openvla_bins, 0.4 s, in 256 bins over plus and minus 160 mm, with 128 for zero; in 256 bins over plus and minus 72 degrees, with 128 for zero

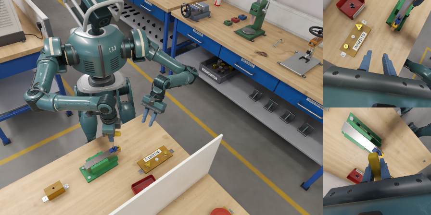R -221 132 1070, -6 69 72, -2 -72 69, 16. L -70 71 1166, -34 89 29, -84 -43 32, 30. Base. Camera 1042, 7 -69 -72

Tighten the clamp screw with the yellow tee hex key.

128 127 129 123 181 184 0 128 128 128 128 128 128 70 128 128 128
